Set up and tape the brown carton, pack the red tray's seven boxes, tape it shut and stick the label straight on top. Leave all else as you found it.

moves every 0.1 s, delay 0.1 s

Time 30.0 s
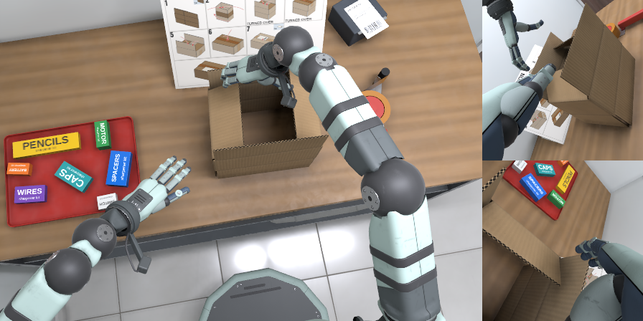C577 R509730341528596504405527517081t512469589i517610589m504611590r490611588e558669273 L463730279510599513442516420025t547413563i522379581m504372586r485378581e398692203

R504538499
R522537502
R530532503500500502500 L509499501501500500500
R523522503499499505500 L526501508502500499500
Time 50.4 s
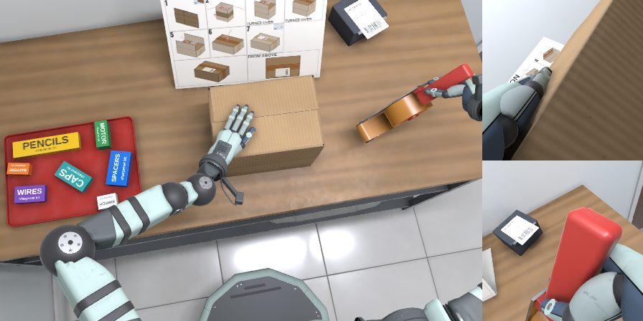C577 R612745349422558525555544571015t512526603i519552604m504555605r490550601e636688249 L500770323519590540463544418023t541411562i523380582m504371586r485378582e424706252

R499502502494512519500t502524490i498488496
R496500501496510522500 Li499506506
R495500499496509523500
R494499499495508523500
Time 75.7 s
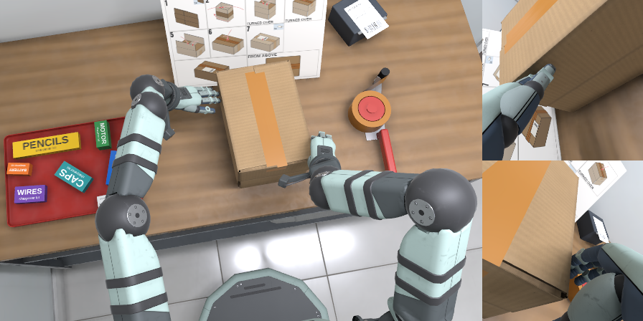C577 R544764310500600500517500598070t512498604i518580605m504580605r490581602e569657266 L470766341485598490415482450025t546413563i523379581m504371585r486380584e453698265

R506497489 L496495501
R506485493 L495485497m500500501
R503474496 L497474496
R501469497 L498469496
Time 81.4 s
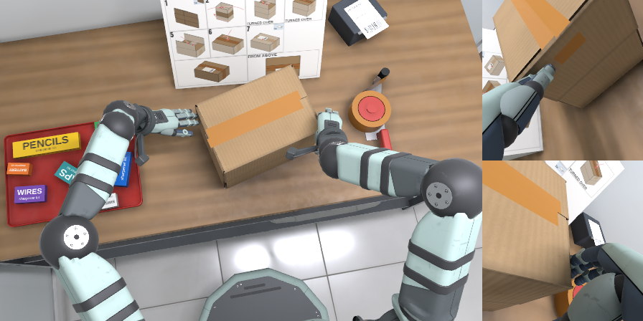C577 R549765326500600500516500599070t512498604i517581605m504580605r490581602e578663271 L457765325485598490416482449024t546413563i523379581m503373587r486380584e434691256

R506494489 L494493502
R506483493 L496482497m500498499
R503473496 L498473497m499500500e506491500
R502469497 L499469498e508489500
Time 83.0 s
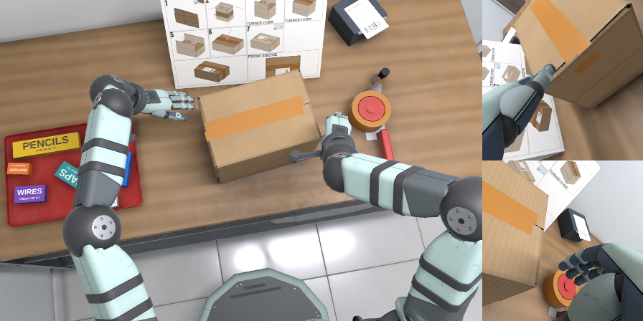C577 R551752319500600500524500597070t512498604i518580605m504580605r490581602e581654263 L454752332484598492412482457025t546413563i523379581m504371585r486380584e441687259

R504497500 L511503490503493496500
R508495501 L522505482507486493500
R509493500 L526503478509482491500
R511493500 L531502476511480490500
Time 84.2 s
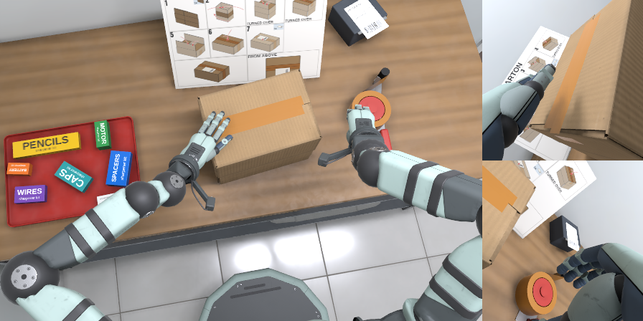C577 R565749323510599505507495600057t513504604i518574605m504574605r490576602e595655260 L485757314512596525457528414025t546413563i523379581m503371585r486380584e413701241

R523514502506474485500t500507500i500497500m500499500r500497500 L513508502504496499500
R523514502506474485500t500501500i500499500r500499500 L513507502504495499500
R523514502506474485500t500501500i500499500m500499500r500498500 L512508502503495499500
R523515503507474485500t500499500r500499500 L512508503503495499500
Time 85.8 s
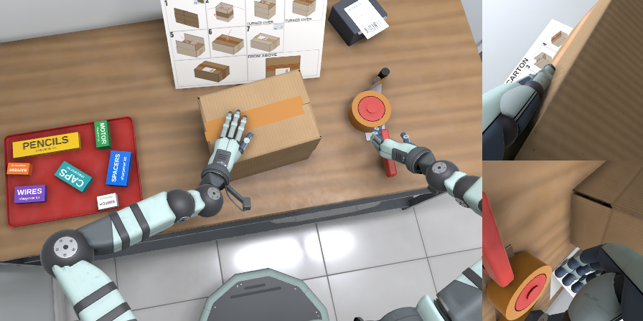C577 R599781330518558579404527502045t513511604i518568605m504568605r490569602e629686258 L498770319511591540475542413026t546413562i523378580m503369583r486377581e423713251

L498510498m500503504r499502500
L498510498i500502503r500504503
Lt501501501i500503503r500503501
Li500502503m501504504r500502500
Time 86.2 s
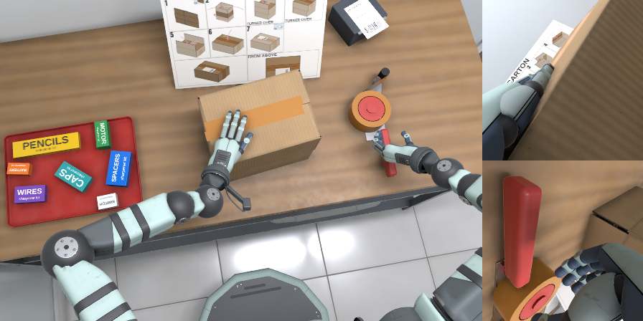C577 R601785331510554584407536488045t513511604i518568605m504568605r490569602e627689261 L498771319512590541476543413026t546412561i522377579m503369583r485377580e423713251

Lr500502501
R499500500 Lt501501502i500504504m501505505r500502502
R499500502 Li500503504r500502503
Lr500502504
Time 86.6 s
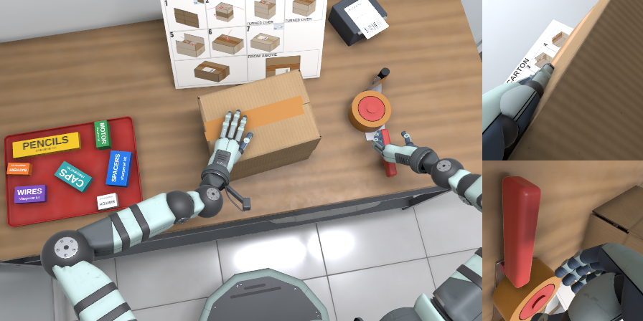C577 R601785331510554584407536488045t513511604i518568605m504568605r490569602e627689261 L498771319512590541476543413026t546412561i523377579m504369583r485378578e423713251

Lt501502502i500504504
Li500504504m500505506
hold
R499502499t500501500i500498500m500499500r500498500 Lt501501502i500505505m500505506r499503504
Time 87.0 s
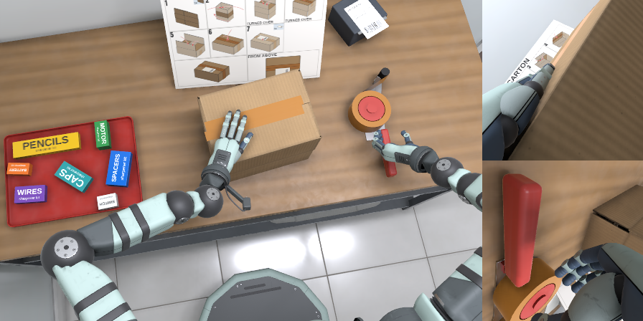C577 R601785331510554584407536488045t513511604i518568605m504568605r490569602e627689261 L498770319512590541476543413026t546412562i523378579m504370583r485377580e423713251

R501514498500499499500t500504500 L498510497497500502500t500501502m500505507
R502528498500498499500t500508500i500496500m500498500 Lm500506507
R502534498t500501500i500499500m499500500e494527514 Lt501501502i500505505m500506507r500504504
R500531499t500498500i500501500m500499500e492526514 Lm500505506r500504505
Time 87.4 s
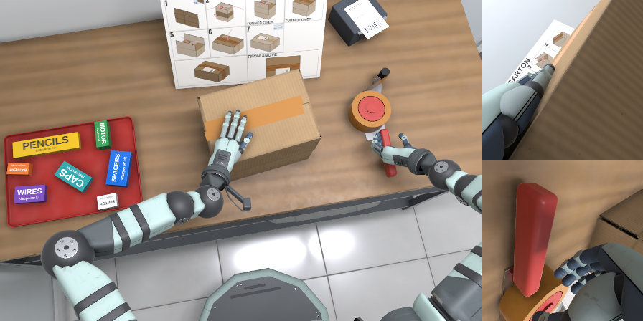C577 R602792331509554584408536486040t513514604i518566605m504567605r490567602e627694263 L498770319512590541476543413026t546412562i523379580m504370584r485377580e423713251

R498522500e494521510 Li500505505m500505506
R499514500e497514505 Lt502502502i499506505r500504505
R500509499e498510503 Lt501502502m500506506
R499508499 Li499506506m500506506
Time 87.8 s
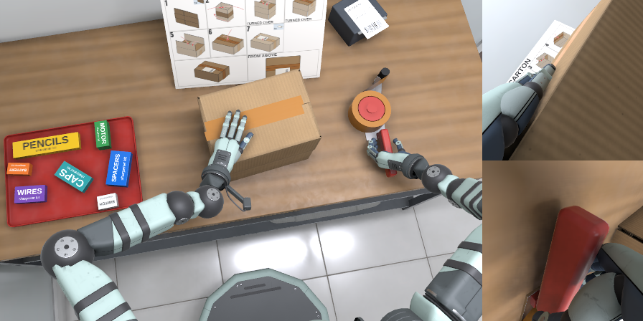C577 R602802331509554584408536486041t513513604i518567605m504567605r490567602e624703268 L498770319512590542477544413025t547413563i523380580m504370585r485378581e423713251

R500506500500500500500 Lt501501501i500504505
R501504500 Li499505506m500506506
Ri501504501 Li499505506m500507506
Ri502504501
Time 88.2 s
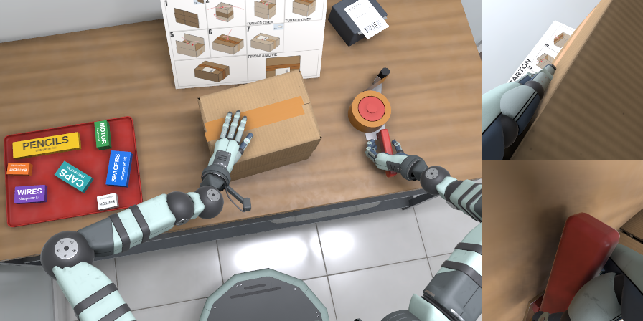C577 R601804331508553584408535486040t512512604i517564605m504567605r490567602e624705268 L498770319512590542476544413025t547413563i523380581m504371585r485378582e423713251

Ri502505501 Li499506507
R501501501i502506501 Lm499505506
R501499501t500502500i502501500m500499500r500498500 Li499505506r499504504
Rt500505500i501496500m500495500r500495500
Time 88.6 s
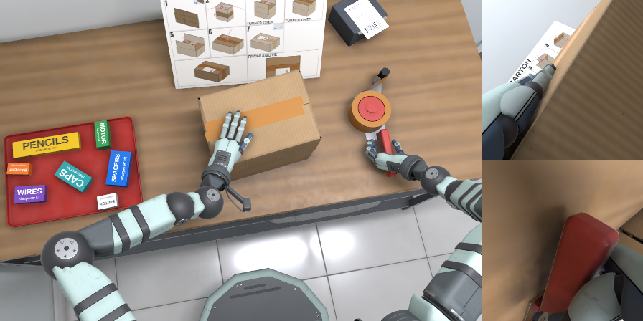C577 R601803331508554584408535486040t512512604i517564605m504567605r490567602e624705268 L498770319512590542476544413025t547413563i523380581m504371585r485378582e423713251

Rr500495500 Lm500507507
Rt500504500i500496500m500495500r500495500 Lt501500500
Rt500504500i500496500m500495500r500495500 Li499505505
Ri500496500m500495500r500495500
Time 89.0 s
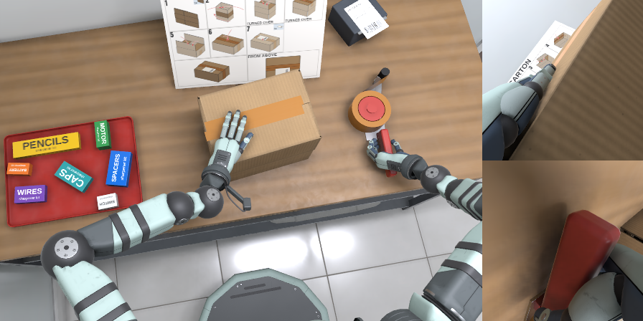C577 R602803331508554584408536486032t513517604i518560605m504562605r490562602e624704268 L498770319512590542476544413025t547413563i522379581m504371585r485378582e423713251

Rt500503500i500496500m500495500r500495500 Lm500507508
Rt500503500i500496500m500495500r500495500
Rt500504500i500501500m500495500r500495500 Li500505506
Rt500504500i500501500m500495500r500494500 Lm500507507
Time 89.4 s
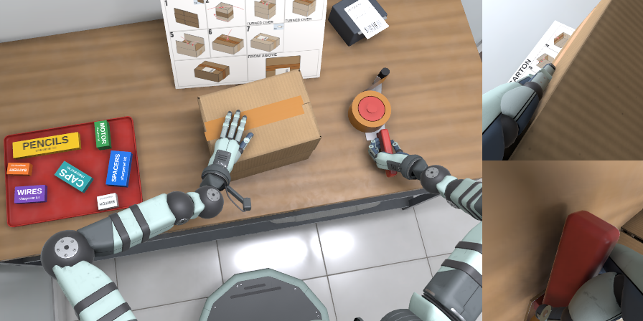C577 R602803331508554584408536486024t513520604i518557605m504556605r490556602e624704268 L498770319512590542476544413025t547413562i522379581m504371585r485378582e423713251

R500499500t500505499i500496499m500499499r500496500
Rt501514496i500489498m500496498 Li500506506
Rt501515495i500489497m500495497
Rt501516495i499489497m500494497 Lm500507508
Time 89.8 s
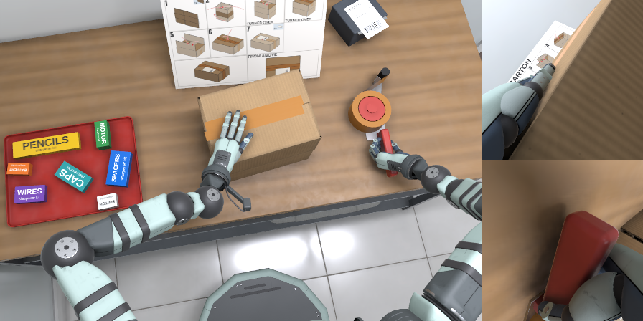C577 R602803331508554584408536486019t513524604i518556605m504555605r490550602e624704268 L498770319512590542476544413025t547413562i522379581m504371585r485378582e423713251

Rt501516494m500493497 Lt500501501i500505505
Rt502519493i499489496m500492497r500497499 Lm500508508
Rt502522492i499487496m500491497 Lm500506507r500504505
Rt502524490i499485494m501490496r500496498
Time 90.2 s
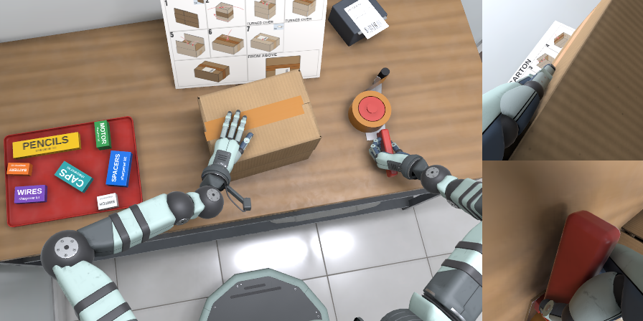C577 R602804331508554584408536486016t513525603i518554605m503554605r490550602e624704268 L498770319512590542476544413025t546413563i522379581m504371586r485378582e423713251

Ri499486495r500497499 Lt501501501m500506506
Rt503526489i499484494m501488496r501496498 Lt502501501m500508507r500503503
Lm500507507r500503504
R499497500 Lt500500501m500508507
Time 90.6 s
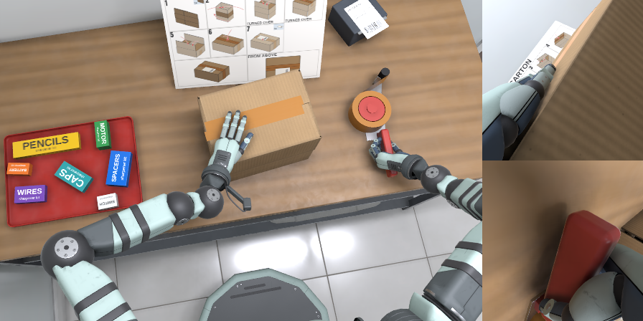C577 R602804331508554584408536486015t513526604i518553605m503554605r489549602e624704268 L498770319512590542476544413025t547413563i523380581m504371586r485378582e423713251

R499487499500499499500 Lm500507506r500503503
R498476499500498497500e493476503 Lt499500500m500507505
R498469500501497496500e491469502
R498466500499498497500t500527489m501488495r500498500e493468498 Lm500506504
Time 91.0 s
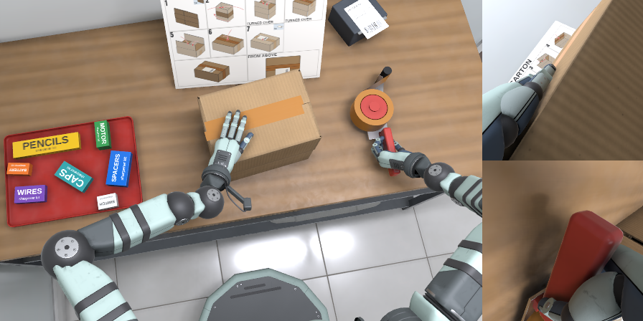C577 R602797331508554584409539484015t515526604i519553605m503554605r490548601e623699268 L498770319512590542477544413025t546413563i522380581m504371586r485378582e423713251

R497461500490504500500 Lt501500500m500507505
R497455501481510502500 Lt499500500m499504504r500504504
R497451502476514502500 Lt501500500m499503503
R498452502474515502500 Lm500506507
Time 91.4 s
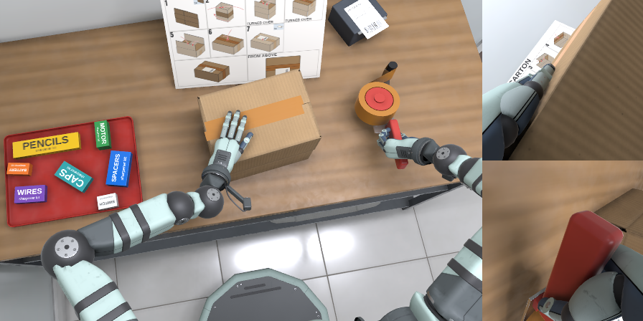C577 R602783331513566574409537483015t515526604i519553605m504554606r490549602e617681266 L498770319512590542476544413024t546412562i523379581m504372584r485378582e423713251

R499452503474515502500 Lm500503504
R499452504474515502500 Li499506506m500507508
R499452504474515502500 Lt501501501m500505505
R498455504475515503500 Li499506507m500506506
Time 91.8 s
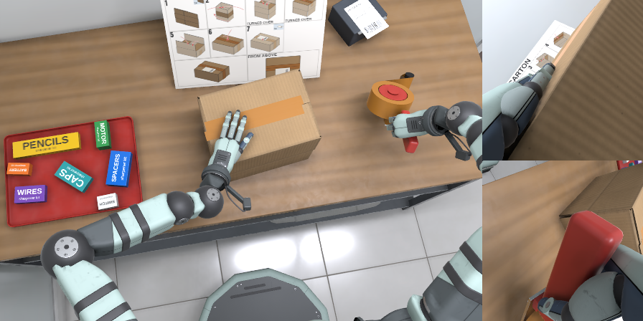C577 R602764331524589538405530490015t515526604i519553605m504554606r490549602e609667264 L498770319512590542476544413025t547412562i523379581m504371584r485378581e423713251

R499468506480518507500 Lm500506506
R500481508485522510500t499526488m500487494r500497499 Lt500501501m500505506r500505505
R502488508488524512500
R502488508489524512500 Li500505506m499506507
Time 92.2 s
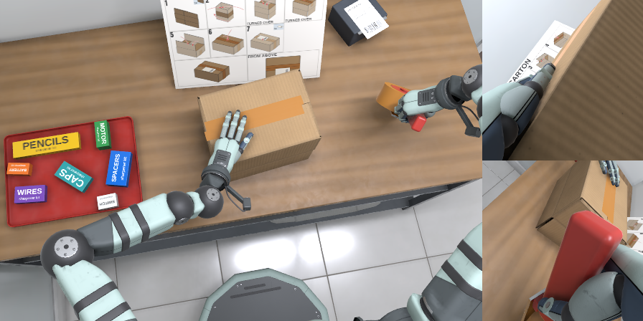C577 R602750333518598499402518512015t514526604i519553605m504554605r490548602e609670266 L498770319512590542476544413025t547413562i522379581m504371585r485378581e423713251

R501488507489524512500 Lt500501501m500507508r500505505
R501488507489523511500 Lm500508509
R501488507489523511500 Li500506506r500505506
R501489507489523511500 Lr500504505
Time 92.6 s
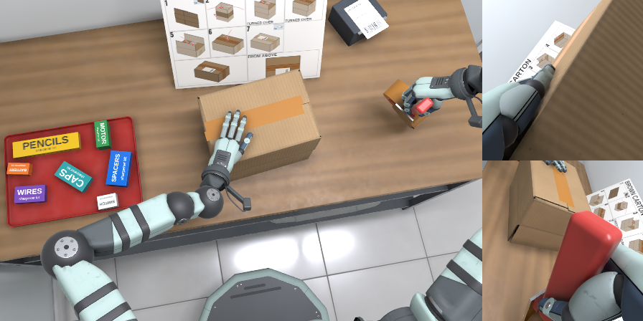C577 R602746335497598478410507543015t514526604i519552605m503554605r490548602e616678266 L498770319512590542476544413025t546413563i522379582m504371586r485379582e423713251

R502489507489523512500 Lt500500501i500505505r500505505
R502489507489524511500 Lm500507507
R502493509490527509500 Lt500500501i500505505r500504505
R501497512492529508500 Lt501500500
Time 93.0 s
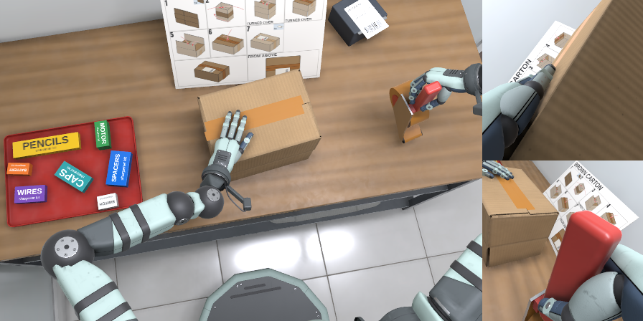C577 R602742338474591468427503568015t514526604i519552605m503554605r490548602e620684266 L498770319512590542476544413025t546413563i522380582m503371586r485379582e423713251

R501499514493530507500
R501499514492530506500t498527488i498486495m501487494 Lt501501500r501507507
R501499513492530506500 Lr501508507
R501498513492531507500 Lr500504504
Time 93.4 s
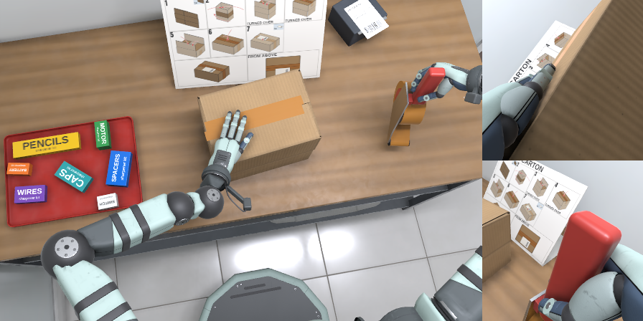C577 R603742345449582475468509594015t514526604i518552605m503554605r490548602e624686263 L498770319512590542477544413025t547413562i522380581m504371586r485379583e423713251

R501498512492531507500 Lt500500501r500504504
R501499512492530507500e506505496 Lt502501500r500504503
R503502515491528509500
R505507518489527512500 Lt500501500
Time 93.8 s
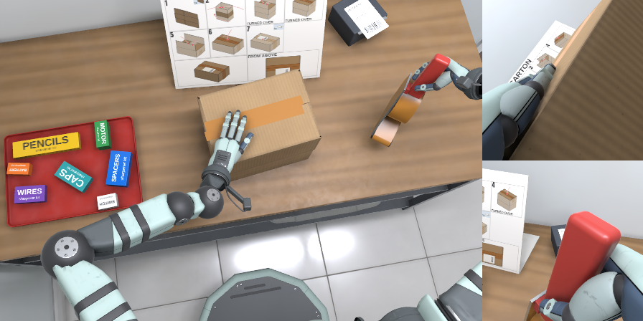C577 R603741350434575490506518598015t513526604i518552605m503554605r490548602e628687259 L498770319512590542477544413025t547413563i523380581m504371586r485379582e423713251

R504508519488526513500 Lt502501501r500505505
R504507519488526513500 Lt503501501r500504504
R504507518488527513500 Lm500508507
R504507516488526514500 Lt498500500
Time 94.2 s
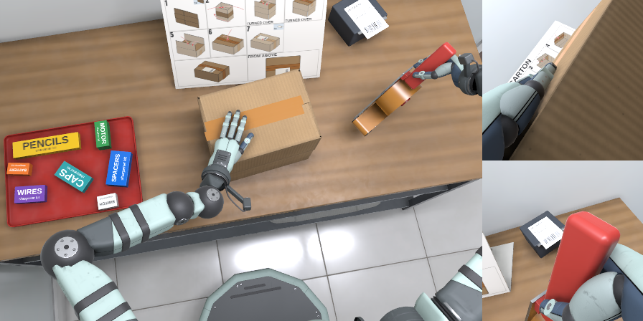C577 R605745359421561508538539584015t512526604i518552605m503554605r489549602e626691263 L498770319512590542476544413025t548413562i523380581m504371586r485379582e422713251

R500504510489519517500
R497501503491512521500 Lt497500501i499505505m500509508
R496500499492509522500
R496500498492508522500 Lt499500501
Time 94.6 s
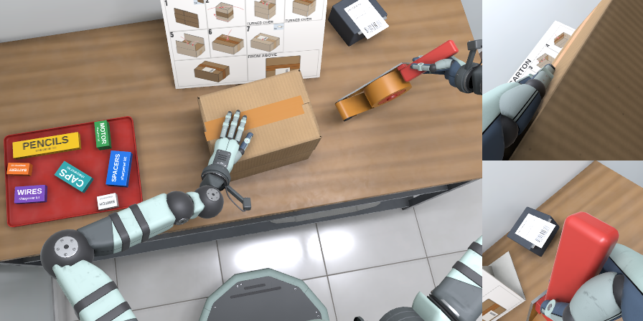C577 R605747364411540524546565561015t511526604i518552605m503555605r489550602e624696266 L498770319512590542476544413025t546413562i523380581m504372585r485379582e422713251

R494500498492508522500 Lt498500501m500508508
R494502499492507522500t502526488m501485493 Lt498499501m500507508r500503504
R496514499494504519500
R499527500496502516500 Lt498499500m500508509r500504505
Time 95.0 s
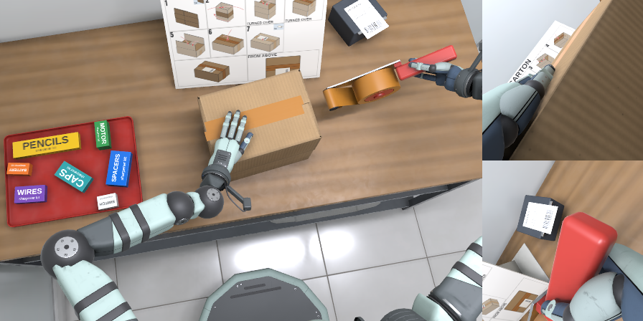C577 R603747365406514531528583548015t511526604i518552605m504555605r489550602e626702266 L498770319512590542476544413025t546413563i522380581m503371585r485379582e422713251

R500534500496500515500 Lt499500500m500507508r500504505
R500532500496500513500t504526489 Lr500503504
R499520499497500508500
R499506498 Lm500507507
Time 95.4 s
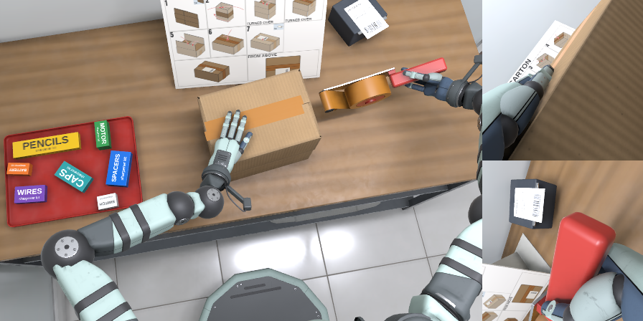C577 R603761365405498532512589543015t510526604i518552605m504555605r489551602e622716270 L498770319512590542476544413024t544412562i522379581m503371585r485378582e422713251

Lt501501500m500506507r500502503
R499498498500500501500 Li500506506m500507507
Lm500508508r500503504
Rt505526489 Lt503502501m500510509
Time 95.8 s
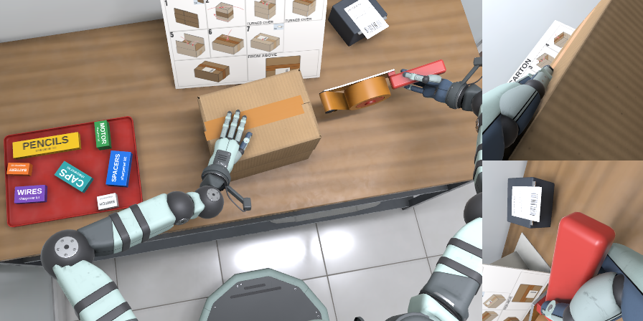C577 R604761365405496532511590543015t510526604i518552605m504555605r489551602e621718271 L498770319512590542477544413025t544412562i522379581m503371585r485378582e423713251

Lm500508508r501504504
Lt503502500i500506506r500503503
R497498498 Lt502501500i500506507
R497497497 Lt497499501
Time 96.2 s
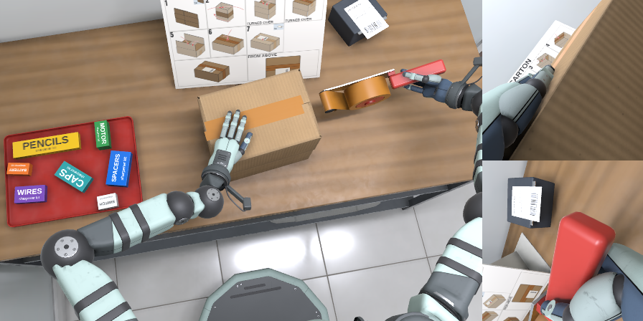C577 R603761365405496532511590543015t511526604i518552605m504555605r489551602e620718271 L498770319512590542477544413025t545413562i523380581m504371585r485378582e423713251

Lt497499501i500506506r500503503
Rt506527489 Lt497499501i500506506m500508508
R498499499 Lt500500501
Lt499500500
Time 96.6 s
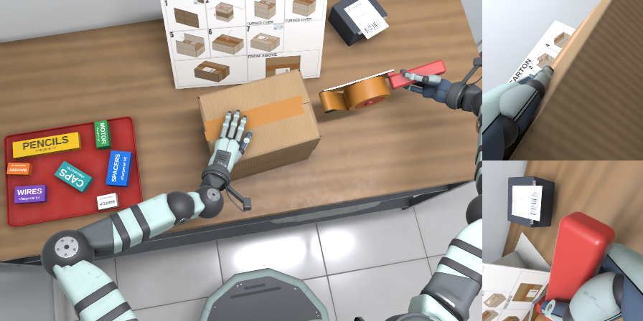C577 R603761364405496532511590543015t511526604i518552605m504555605r489550602e621717270 L498770319512590542477544413024t544412562i522379581m503371585r485378582e423713251

R495499499498500501500
R490501500495500500500 Lt498500500
R486502501493499499500 Lt500500501
R485503502493499499500 Lt501500500
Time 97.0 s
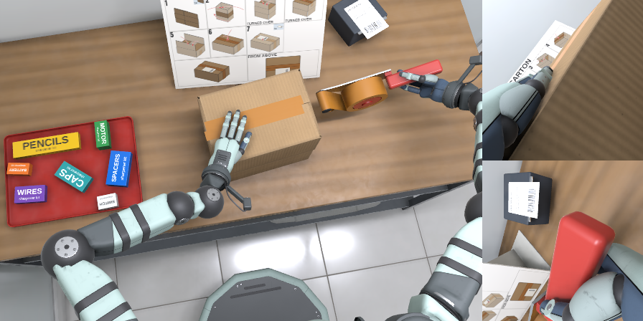C577 R601762365405499531512591539015t512526604i518552605m504555605r489550602e620717271 L498770319512590542477544413024t543412562i522380581m504371585r485378582e423713251

R486501501494500500500 Lt499500500
R488500498
R490498496 Lr500504504
R491498496 Lt501500500
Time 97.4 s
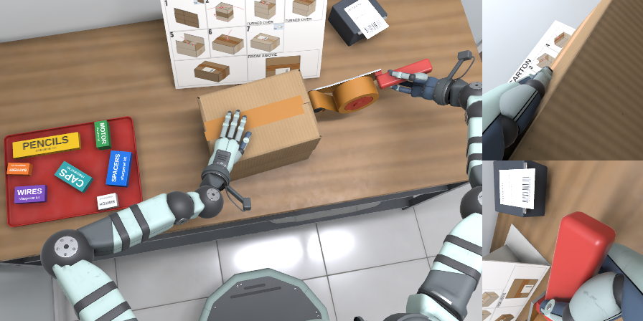C577 R596763365405502531513593533015t512526604i518552605m504555605r489550602e618715273 L498770319512590542477544413024t542412562i523379581m504371585r485378582e423713251

R492498497 Lt499500501
R493498497500499501500 Lt502500500i500506506
R493498498 Lt501500500
Lt500500501m501508508
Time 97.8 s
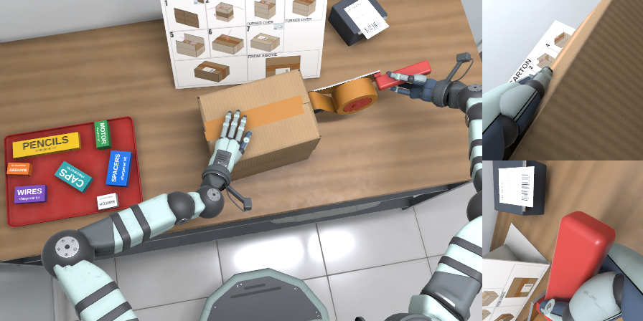C577 R595763364405502532513593534015t512526604i518552605m504555605r489550602e620714271 L498770319512590542477544413024t543412562i522380581m503371585r485379582e422713251

Lt498500501r501504504
R493494499
R492488499
R492484499t506527488r501495498 Lt499500500r501503504
R492483500499499502500 Lm501508508
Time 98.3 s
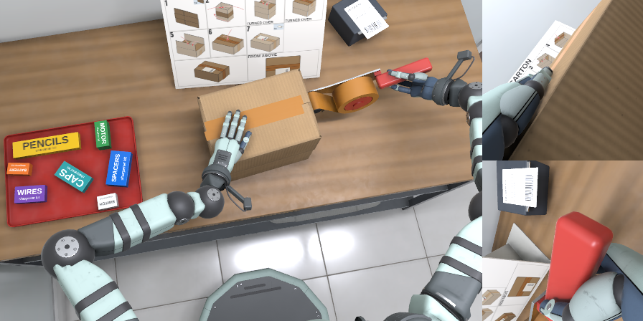C577 R595761365405502532513593534015t512525604i518552605m504555605r489550602e620713271 L498770319512590542477544413024t542412563i522380581m503371586r485379582e422713251

R493482500499499503500 Lr501504505
R493482500 Lr501504504
R493482500r501495499
R494483499 Li500505506
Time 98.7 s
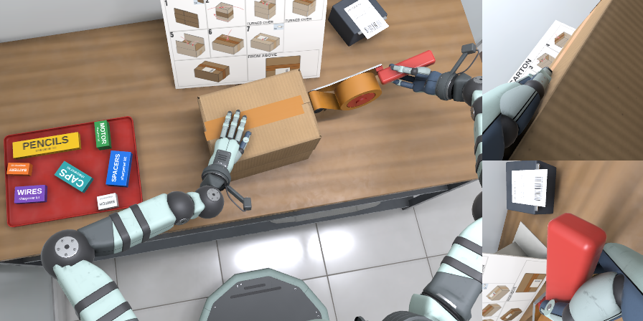C577 R594754366405502531513593533015t512525604i518551605m504555605r490551602e621710271 L498770319512590542477544413024t541412562i523380581m504371586r485378582e422713251

R494486498499499501500
R494487498
R496485499500500499500 Li500505505
R498482498501500497500
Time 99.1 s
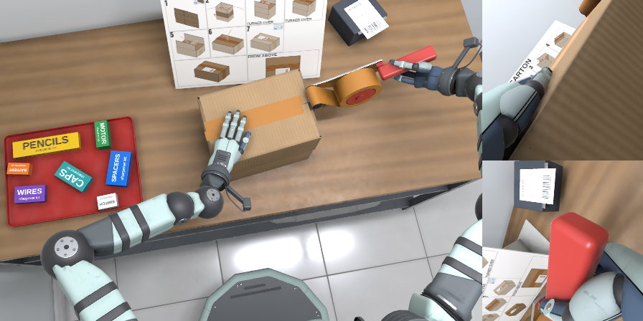C577 R593749366405502531513593533015t513525604i518551605m504555605r490551602e620706271 L498770319512590542477544413024t542412562i523379581m504371585r486378582e422713251

R498479498501500496500
R498478498501500496500 Li500506506
R493469497503500489500
R485455494506500478500
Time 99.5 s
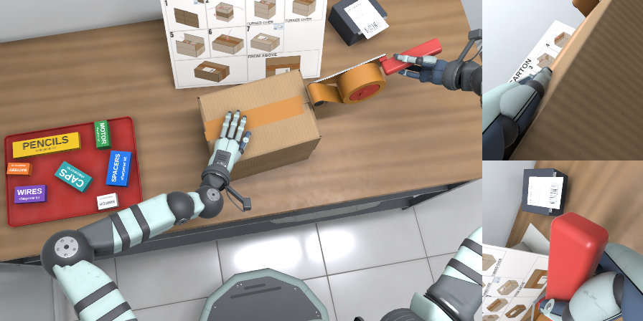C577 R593741365405509531521591535015t513525604i518551605m504555605r490551602e621700270 L498770319512590542477544413024t542412562i523379581m504371585r486378582e422713251

R480442491509500470500e493451490 Li499506506r500503504
R479439490509500467500e484451492
R478448490509499468500 Lt500499500
R476463490509497471500 Lr500503503
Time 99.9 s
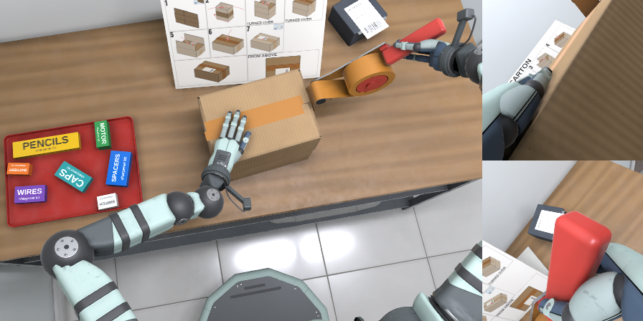C577 R586721363415540534552572545015t513525604i518551605m504555605r490550602e620681265 L498770319512590542477544413024t541412562i523380581m504371585r486378582e422713251

R475474490509496474500 Lm500508509
R475477490508495476500 Lt499500499
R474477489508495476500 Lt498500500r500504504
R474477489509495475500 Lt500501500m500510510
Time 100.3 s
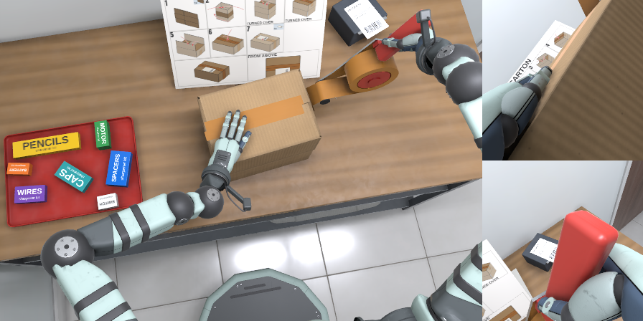C577 R576708358438569537574535558014t515526604i518551605m504555605r490548602e612668262 L498770319512590542477544413023t541411562i522379581m504371585r485378582e423713251

R480482491507496480500 Lt504502500m500511510
R489490495
R498497499500500498500 Lt502501500m499509508
R501499500500500500500t500526488i499488495 Lt503501500r499503504
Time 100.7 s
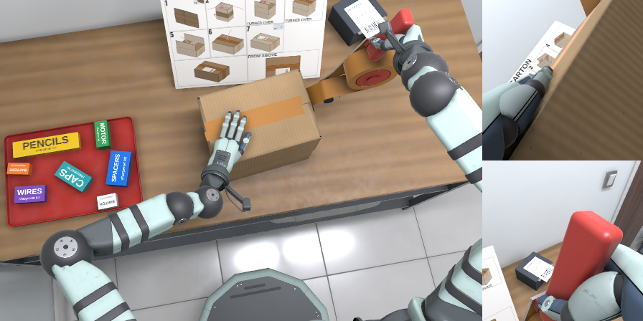C577 R570703355453578541576513563013t517526604i518550605m504554605r491547601e604660260 L498770319512590542476544413024t543412562i523380581m504371586r486378582e423713251

hold
hold
R486502498501496499500 Lt497499501r500505505
R474505496501493498500 Lt501501500
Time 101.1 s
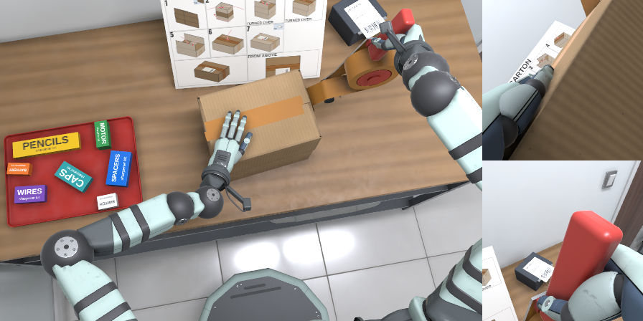C577 R570703356453578541576513563013t517526604i517550604m504554605r491547601e604660260 L498770319512590542476544413024t545413562i522380581m504371585r485378582e423713251

R469507496501491497500t499525489m500485493 Lt500500501m500509509
R471507496501491498500 Lt499500500r500503503
R477509496 Lt501500500
R484511495 Lt499500500i499505506
